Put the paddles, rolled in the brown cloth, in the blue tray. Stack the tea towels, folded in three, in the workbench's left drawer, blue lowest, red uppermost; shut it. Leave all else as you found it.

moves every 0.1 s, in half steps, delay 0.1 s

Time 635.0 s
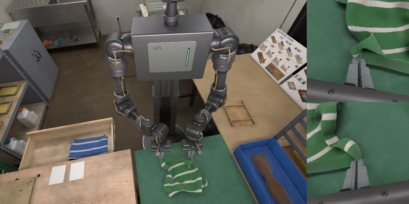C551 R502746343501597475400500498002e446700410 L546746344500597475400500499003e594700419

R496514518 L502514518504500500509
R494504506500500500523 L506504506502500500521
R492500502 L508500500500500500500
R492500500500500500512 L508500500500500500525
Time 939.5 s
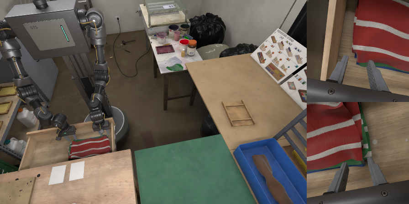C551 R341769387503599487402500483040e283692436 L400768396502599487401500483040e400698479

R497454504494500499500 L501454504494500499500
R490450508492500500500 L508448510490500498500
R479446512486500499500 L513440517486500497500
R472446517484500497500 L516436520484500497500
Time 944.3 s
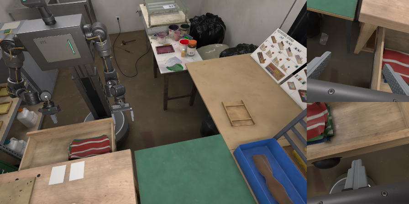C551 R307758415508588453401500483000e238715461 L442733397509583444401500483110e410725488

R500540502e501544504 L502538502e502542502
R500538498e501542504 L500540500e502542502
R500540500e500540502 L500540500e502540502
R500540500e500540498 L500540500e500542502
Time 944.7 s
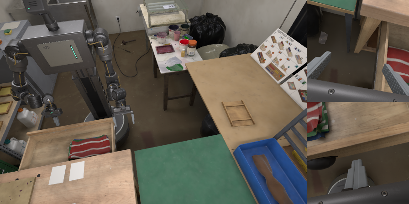C551 R307765416509588453401500483000e238722462 L442740398510582444401500483110e411732488

R500536500e501544513 L500536500e504540501
R500528500e508552542 L500528500e516540501
R500518502e508540542 L500516500e516528501
Re503516517 Le506512501
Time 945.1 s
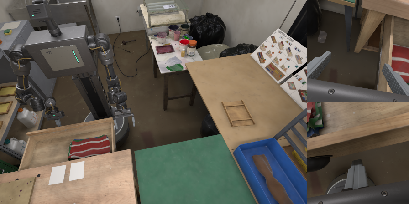C551 R307773415509588453401500483000e239732466 L442748397510583444401500483110e412741488

hold
L500502500
hold
hold
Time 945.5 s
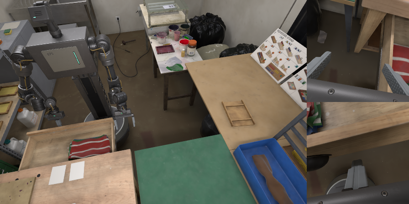C551 R307774416509588453401500483000e239734468 L442749398509583444401500483110e413742488

R503500486
R504500472
R505500466
R505500468
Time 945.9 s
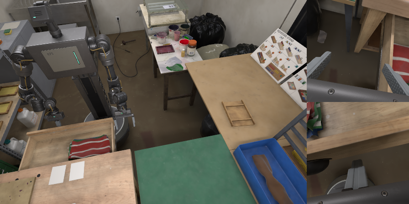C551 R308774412508588453401500483000e242735469 L442749398509582444401500483110e413742488

R503498474
R504498478498500502500
R506498473496500501500
R506498469494500499500
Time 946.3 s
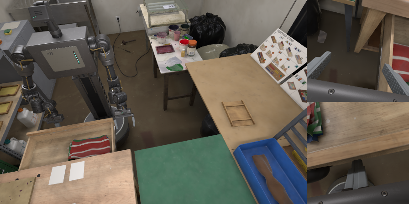C551 R308774409508588453402500482000e244736469 L442748398509582444401500483110e413742488

R510496463493500496500
R513496458493500496500e462432349
R513496456492500498500e468414336
R508496459492500498500e477400346
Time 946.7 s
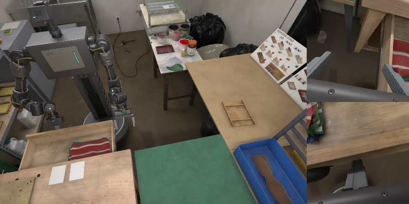C551 R310774402509585449402500482000e236723440 L442748398510582444401500483110e412742488

R507496458492500498500e488398359
R505496456490500498500e504402380
R506496452490500498500e515410399
R506494450490502498500e521424419
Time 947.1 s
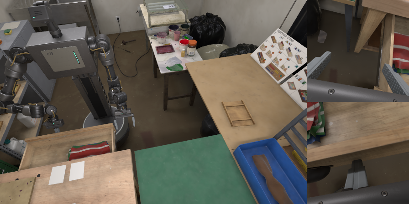C551 R311775396510583445402499482000e235708419 L442749398509582444401500483110e413742488

R504494450490502498500e526434434
R504494450488502498500e525444446
R505494448488502498500e528452455
R507494448488502498500e528458461
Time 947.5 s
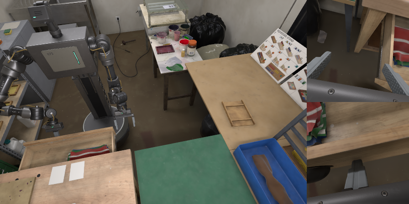C551 R312775388511579440402500482000e240695406 L442749398509582444401500483110e413742488

R507494448488502498500e530464465
R505494448488502500500
R507494446488502500500
R507494448488502498500
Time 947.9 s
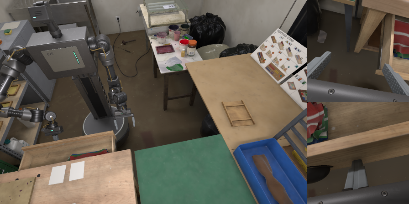C551 R314775378512575435402499482000e247688399 L442749398509582444401500483110e413743488

R507496448488502498500
R507496448486502497500
R507498448484502497500e535482481
R507498448482502496500e531490486
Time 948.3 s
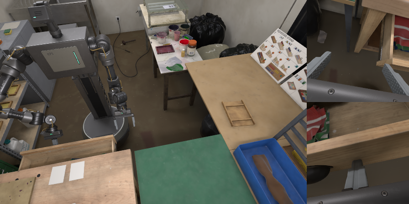C551 R315774371513570430402500482000e251685396 L442749398509582444401500483110e413743488

R506498450482502496500e526502493
R506496450484500499500e521508496
R506496450484500499500e518510500
R507496448484502497500e518514502
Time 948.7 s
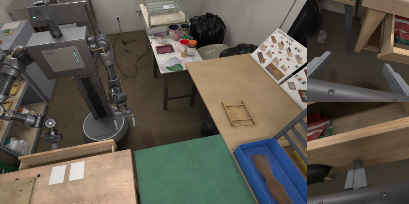C551 R317775362514562423402499482000e257686394 L442749398509582444401500483110e413742488

R506498450484502497500e518518504
R506498450484502497500e513522507
R506498450484502497500e512526509
R508498451484502497500e512528511
